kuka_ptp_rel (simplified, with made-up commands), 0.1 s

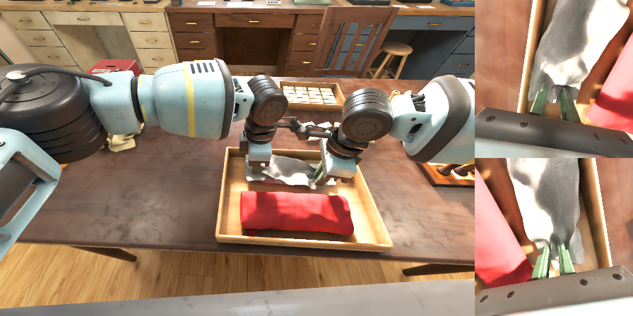R joints 129 53 -103 119 88 -80 -11, 460 -235 21, 0 1 -100, 97 -24 0, 16. L joints 128 0 -101 78 96 -80 -16, 508 -68 22, 0 0 -100, -100 7 0, 23. Torso joints 292. Base. Head -3 52. Camera 224 -4 425, 61 -3 -79, -5 -100 0

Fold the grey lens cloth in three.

R: PTP_REL {A1 0.01, A2 0.05, A3 0.01, A4 0.17, A5 -0.03, A6 -0.02, A7 0.13}
R: GRIP(13.7)
L: PTP_REL {A1 -0.01, A2 -0.03, A3 0.03, A4 -0.14, A5 0.01, A6 -0.03, A7 -0.11}
L: GRIP(17.9)
